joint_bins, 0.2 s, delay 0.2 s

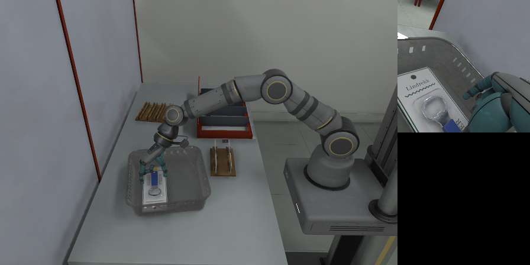R joints 12 48 11 70 29 39 -48, 640 45 54, -8 16 -98, 90 43 0, 45, tips 12 0 105, 13 78 106, 5 36 62. Torso joints 532. Base. Camera 485 791 731, 1 -83 -55, -100 -1 0

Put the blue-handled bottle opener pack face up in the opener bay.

128 131 129 129 128 125 126 126 128 131 128 128 125 128 128 128 128 128 128 128 128
